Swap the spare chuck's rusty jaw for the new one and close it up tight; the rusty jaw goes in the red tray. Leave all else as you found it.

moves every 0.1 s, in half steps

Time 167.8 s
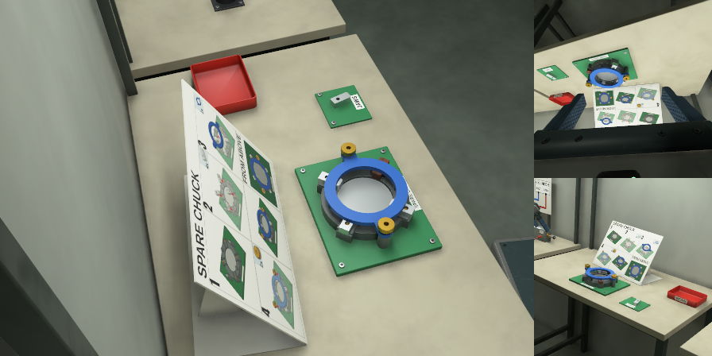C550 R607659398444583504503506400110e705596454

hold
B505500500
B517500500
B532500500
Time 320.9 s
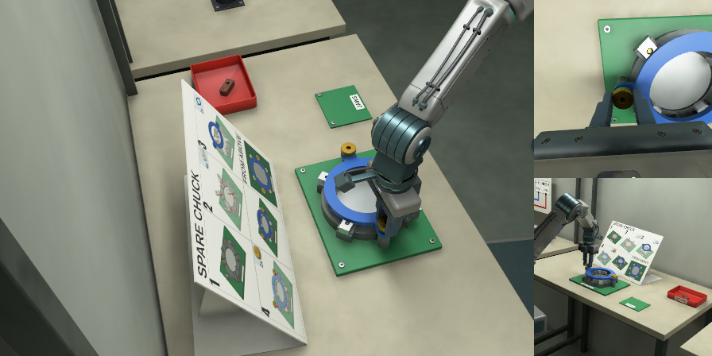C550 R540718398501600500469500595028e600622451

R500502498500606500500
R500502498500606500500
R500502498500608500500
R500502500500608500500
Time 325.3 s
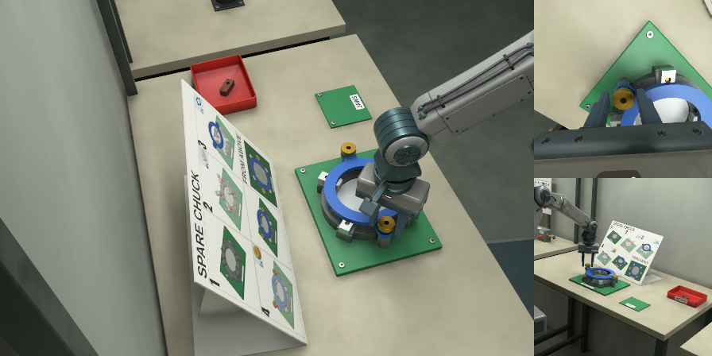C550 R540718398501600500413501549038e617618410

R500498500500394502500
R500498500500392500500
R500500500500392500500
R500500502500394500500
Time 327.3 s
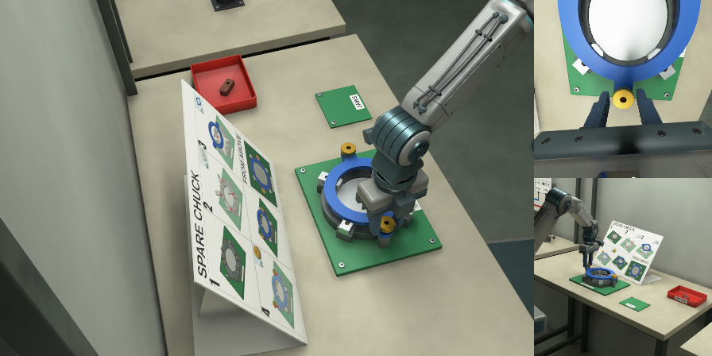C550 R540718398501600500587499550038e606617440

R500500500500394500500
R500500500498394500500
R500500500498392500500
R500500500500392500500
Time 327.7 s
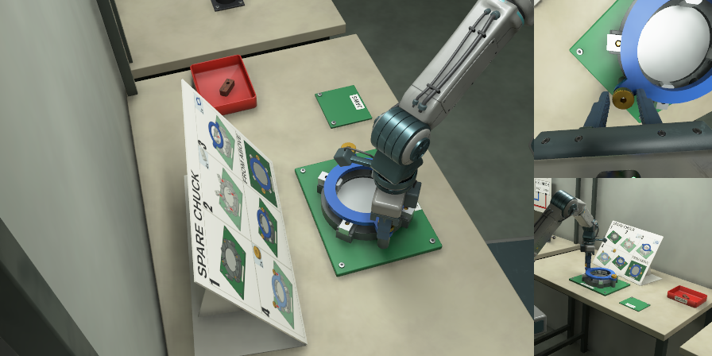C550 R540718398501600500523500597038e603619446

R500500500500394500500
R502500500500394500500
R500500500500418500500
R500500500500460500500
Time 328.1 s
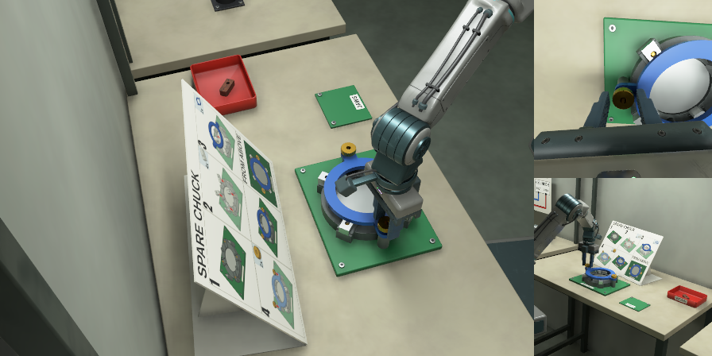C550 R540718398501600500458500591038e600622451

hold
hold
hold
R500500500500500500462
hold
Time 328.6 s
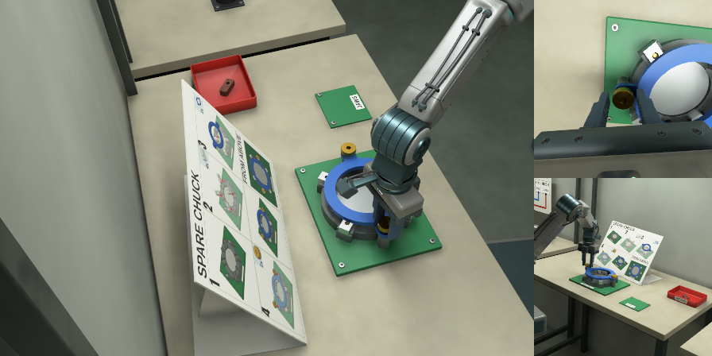C550 R540718398501600500456500590037e600623452

hold
hold
R500500500498524500500
R500500500500568500500
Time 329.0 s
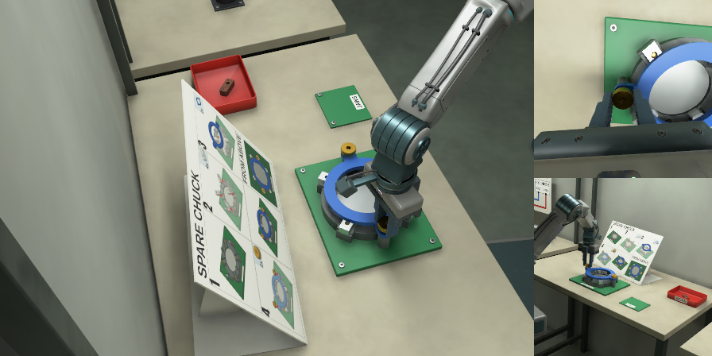C550 R540718398501600500463501593029e600622452

R500500500500598500500
R500500500500606500500
R500500500500608500500
R500500498500608500500
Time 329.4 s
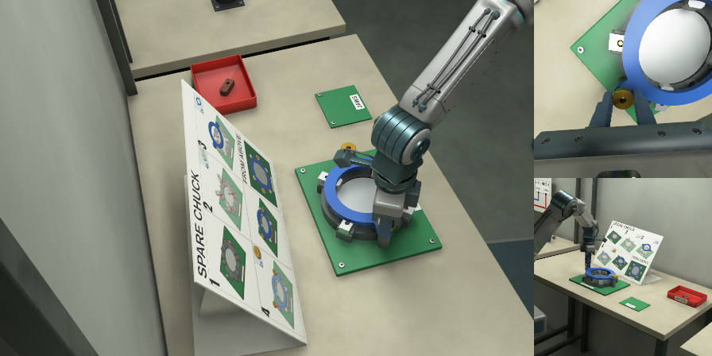C550 R540718398501600500529500596029e603619445

R500500498500608500500
R500500498500606500500
R500500498500606500500
R500500498500608500500
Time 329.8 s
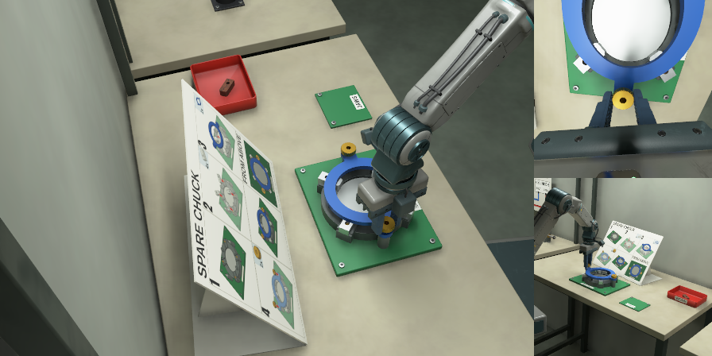C550 R540718398500600500589500545029e606617439

R500500498500608500500
R500500498500608500500
R500500498498606500500
R500500498498606500500
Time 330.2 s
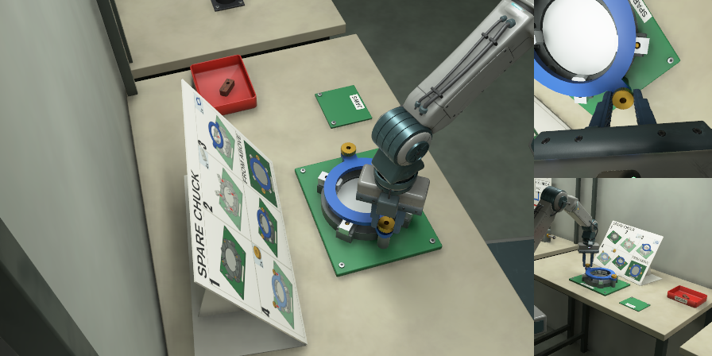C550 R540718398500600500594500465029e609616433

R500500498500608498500
R500500498500608498500
R500500498498608500500
R500500498498606500500
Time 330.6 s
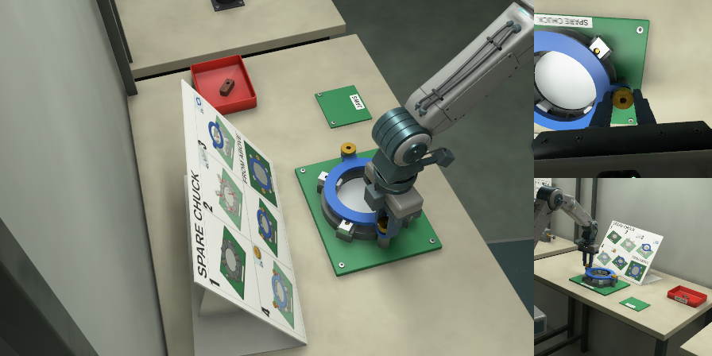C550 R540718398500600500529500404029e611616428

R500500498498606499500
R500500500500608498500
R500500500500608500500
R500500500500608500500
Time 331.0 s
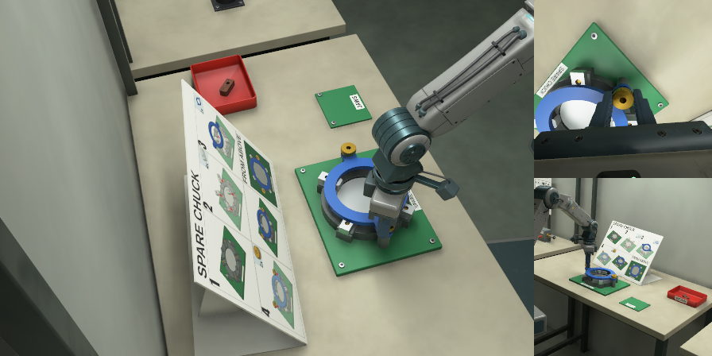C550 R540718398501600500451500413029e613616422

R500500500500608500500
R500500500500606500500
R500500500500606500500
R500500500500608500500
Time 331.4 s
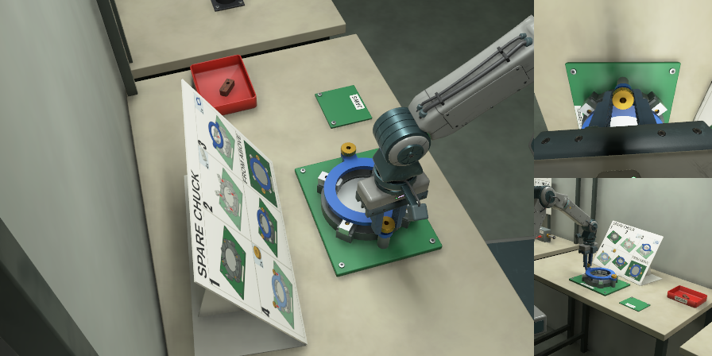C550 R540718398500600500403500476029e615616416

R500500500500608500500
R500500500500606500500
R500500500500606498500
R500500500500608498500
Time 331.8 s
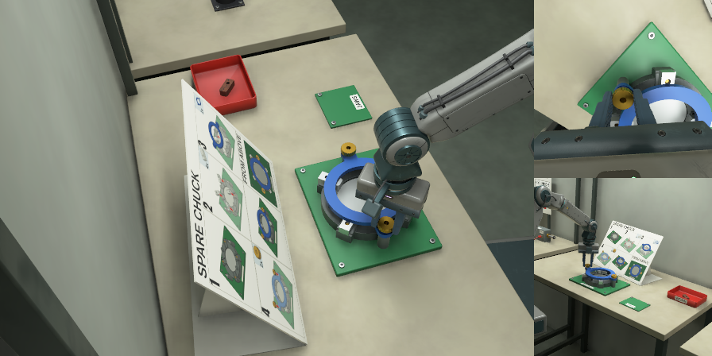C550 R540718398500600500411500545029e617618410

R500500500500608500500
R500500500500608500500e511514460
R502500500500582498500
R501500498500538500500e505510480
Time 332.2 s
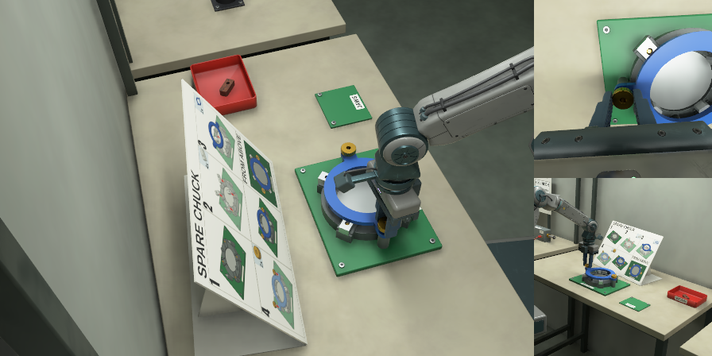C550 R540718398500600500470500595029e619621403

R501500498500510500500
hold
hold
R500500500500498500510
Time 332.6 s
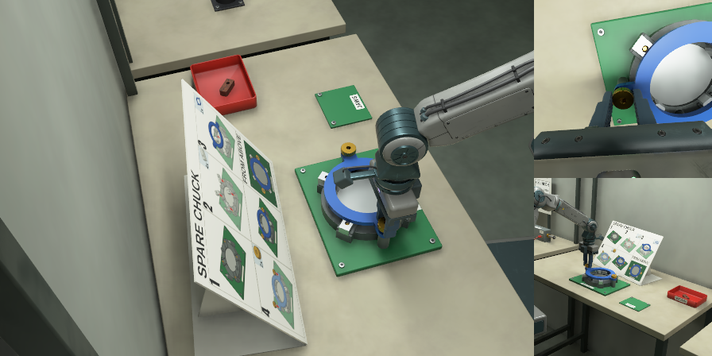C550 R540718398500600500480500598029e620621402

R500500500500498500509
R500500500
hold
R500500500500476500500
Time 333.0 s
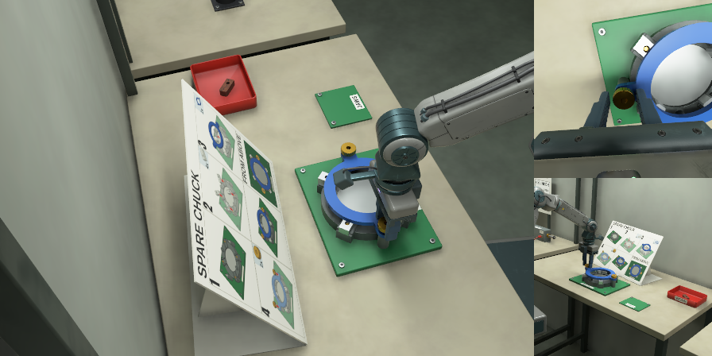C550 R540718398500600500479500598038e620621402

R500500500500432500500
R500500502500402500500
R500500502498394500500
R500500500498394500500
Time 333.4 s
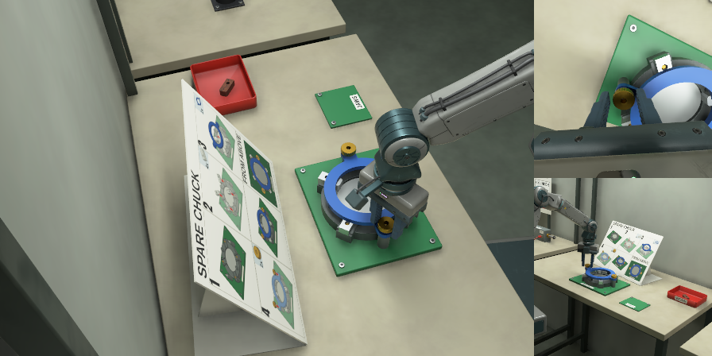C550 R540718398500600500432500573038e618619408

R500498500500392500500
R500498500500392500500
R500500500500394500500
R500500502500394502500
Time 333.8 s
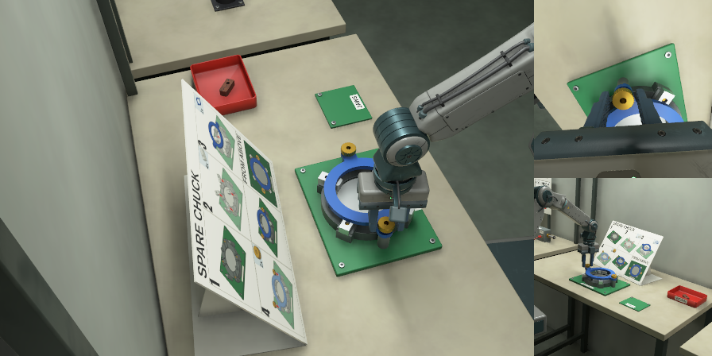C550 R540718398501600500400501501038e616617414

R500500500500392502500
R500500500500392500500
R500500500500392500500
R500500502500394500500
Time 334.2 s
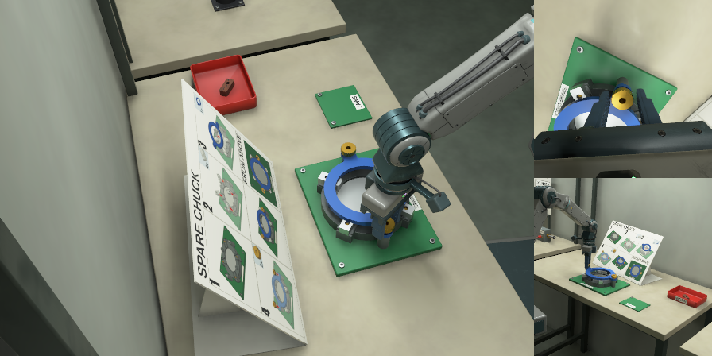C550 R540718398500600500439500421038e614616420

R500498502500394500500
R500500500500392500500
R500500500500392500500
R500500500500394500500
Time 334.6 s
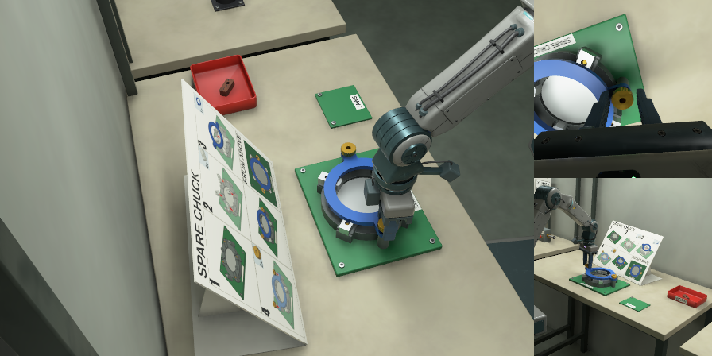C550 R540718398500600500516500401038e612616426

R500500500500394500500
R500500500500392500500
R500500500500392500500
R500500500500394500500
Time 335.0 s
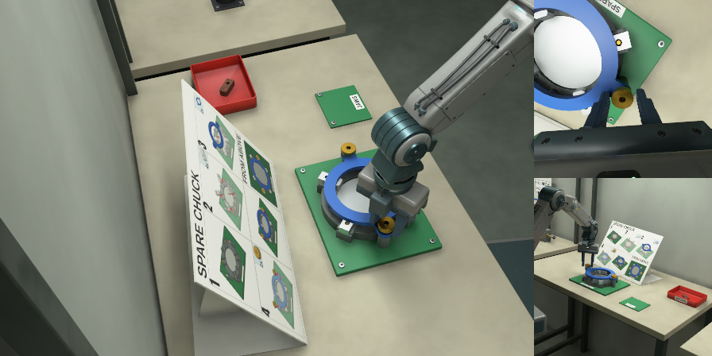C550 R540718398501600500583499444038e609616432

R500500500500394500500
R500500500500392502500
R500500502500392502500
R500500502500394500500
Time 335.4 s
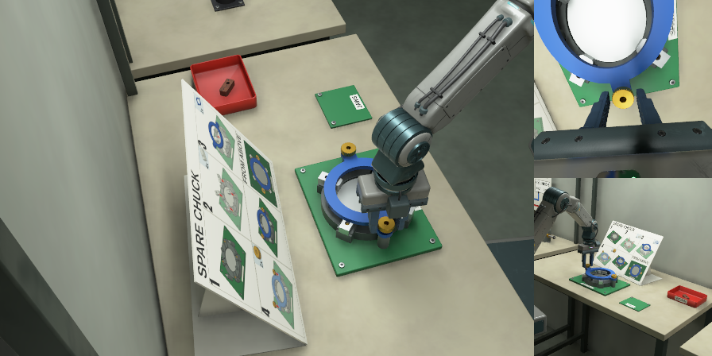C550 R540718398500600500598500521038e607617437

R500500500500394500500
R500500500500392500500
R500500500500392500500
R498500500500394500500
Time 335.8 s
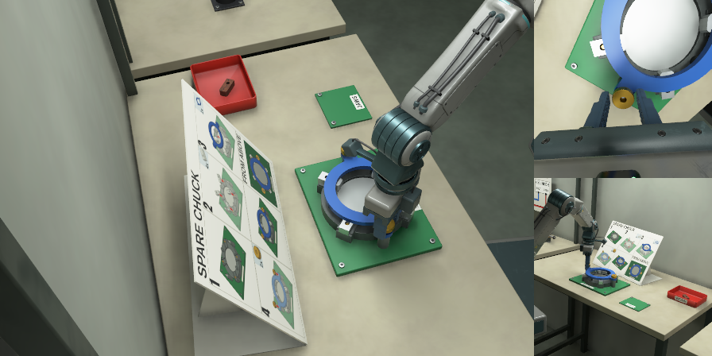C550 R540718398500600500560500580038e604619443

R500500500500394500500
R500500500500392500500
R500500500500392500500
R500500500500418500500
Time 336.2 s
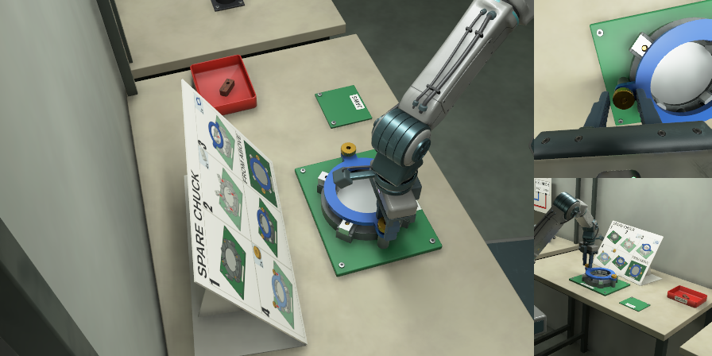C550 R540718398500600500483500598038e601622450

R500498500498462500500
R502500500
R500500502500500500500
R500500500
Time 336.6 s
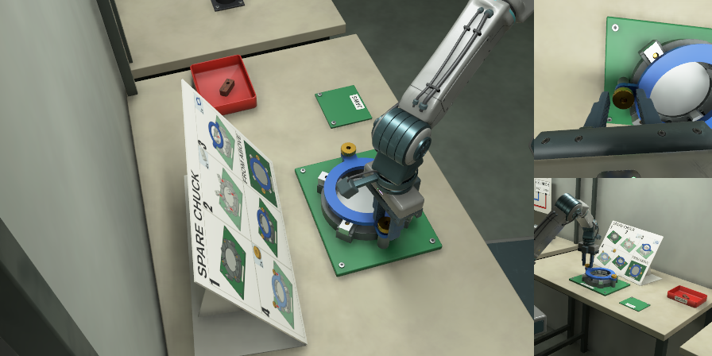C550 R540718398500600500456501590038e600622451

R500500500500500500462
hold
hold
hold
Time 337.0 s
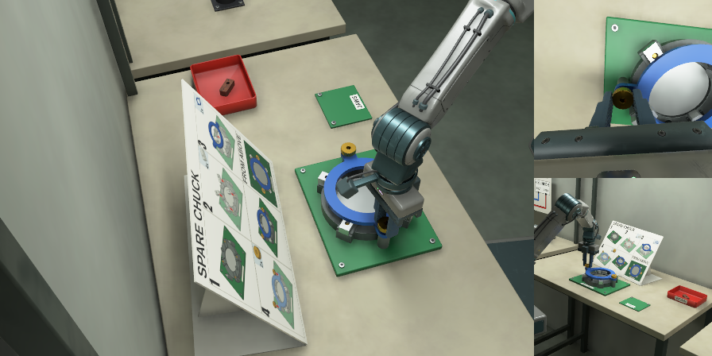C550 R540718398500600500456500590029e600622451

R500500500500524500500
R500500500500568500500
R500500500500598500500
R500500500500606500500
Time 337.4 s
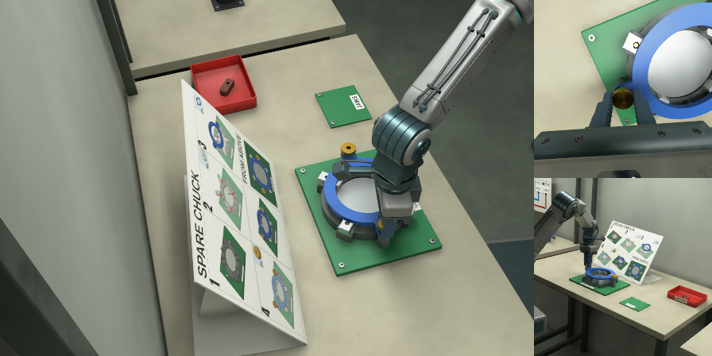C550 R540718398500600500499500600029e602620448

R500502500500608500500
R500502498500608498500
R500502498500606498500
R500502498500606500500
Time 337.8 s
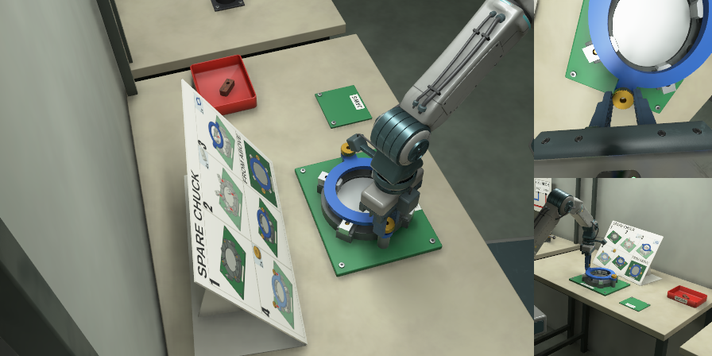C550 R540718398501600500572500570029e605618441

R500500498500608500500
R500500498500608500500
R500500498500606500500
R500500498500606500500
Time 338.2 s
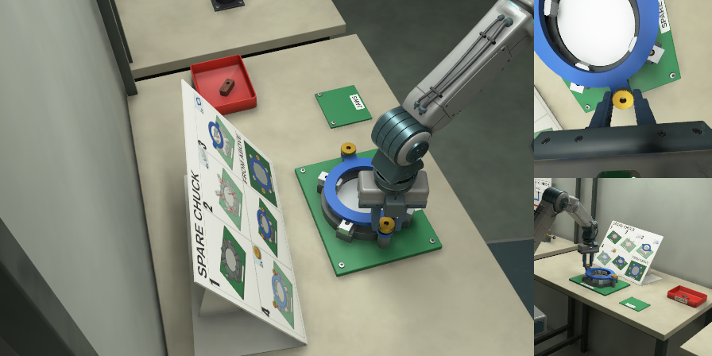C550 R540718398500600500600500495029e608617436

R500500498500608500500
R500500498500608500500
R500500498500606500500
R500500498500606498500
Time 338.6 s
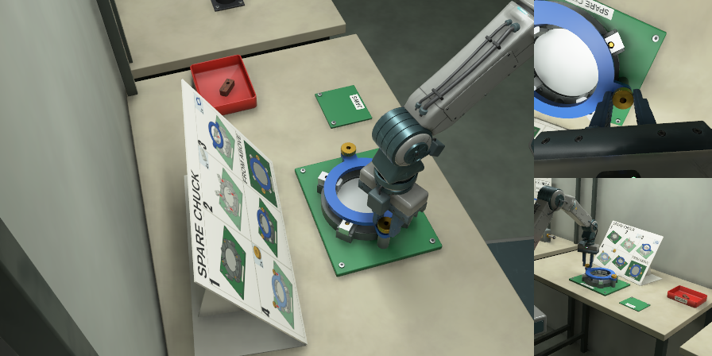C550 R540718398500600500565500424029e610616430

R500500498500608498500
R500500498500608500500
R500500498500608500500
R500502500500606500500
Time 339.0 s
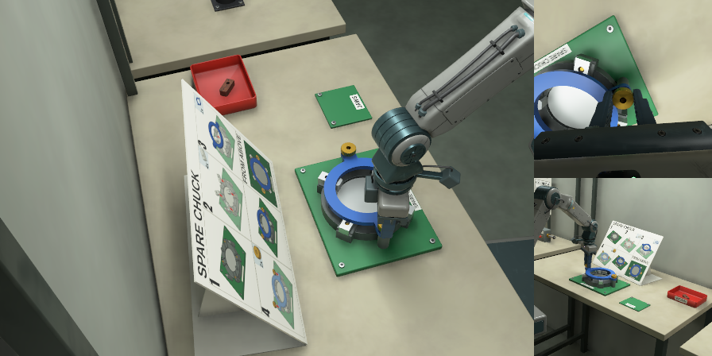C550 R540718398501600500479500402029e612616424

R500500500500606500500
R500500500500608500500
R500500500500608500500
R500500500500608500500e510504467
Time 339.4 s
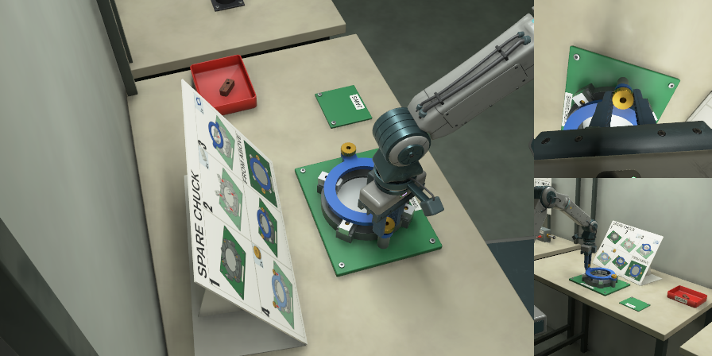C550 R540718398501600500415500448029e614616419

R500502500500608500500
R500502500500606500500
R500502500500606500500
R500502500500608498500
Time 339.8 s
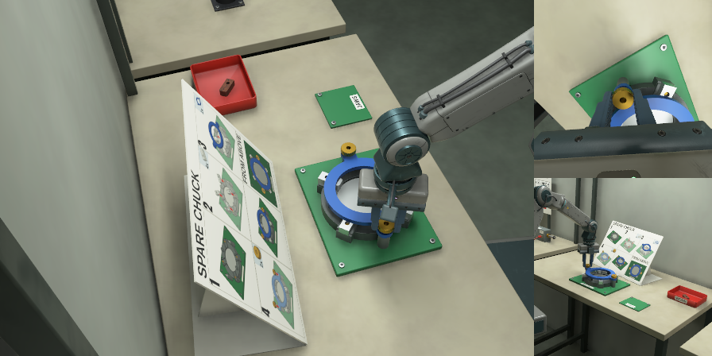C550 R540718398500600500404500527029e617617412

R500502500500608498500
R500502500500606498500
R500502500500606498500
R502502500500608498500
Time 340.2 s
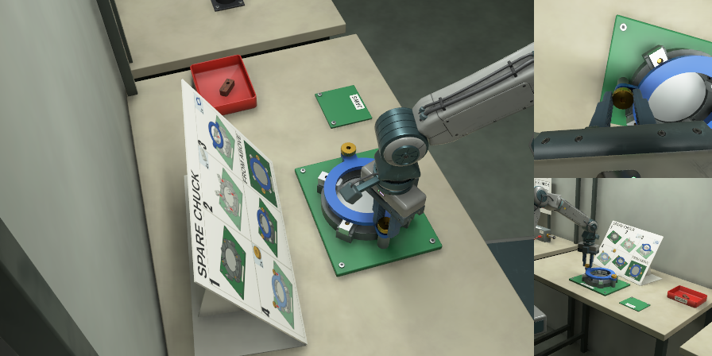C550 R540718398500600500444500583029e618620405

R502502500500584498500
R502500500500540500500
hold
hold
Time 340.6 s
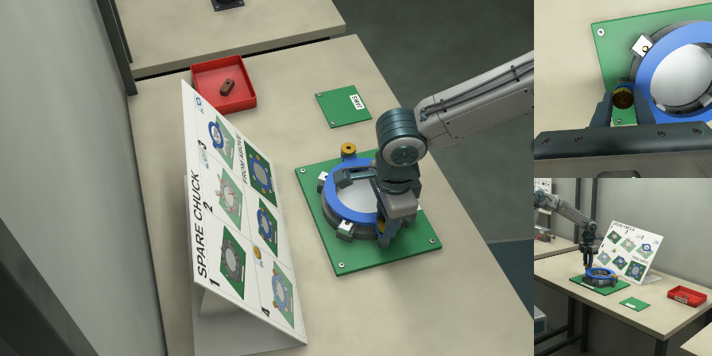C550 R540718398500600500480500598029e620621402

R502500500500498500510
hold
R500500500500492500500
R498500500500454500500
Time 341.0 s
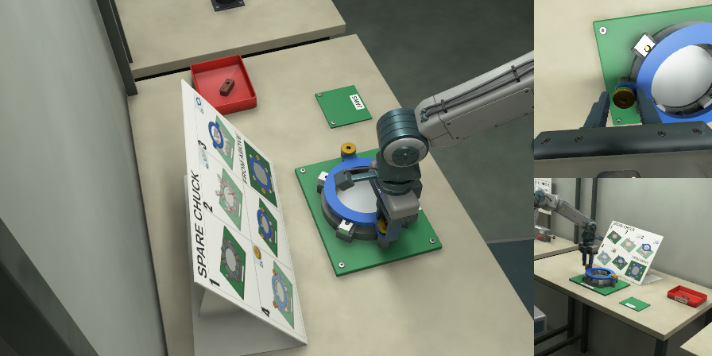C550 R540719398500600500473500596039e620621402

R498500500500414500500
R500500502500396500500
R500500502500392500500
R500498500500392500500
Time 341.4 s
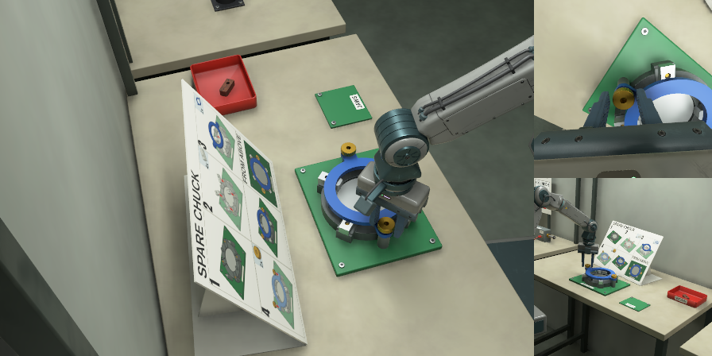C550 R540719398501600500413501549039e618619408

R500500500500394500500
R500500500498394500500
R500500500498392500500
R500500502500392500500
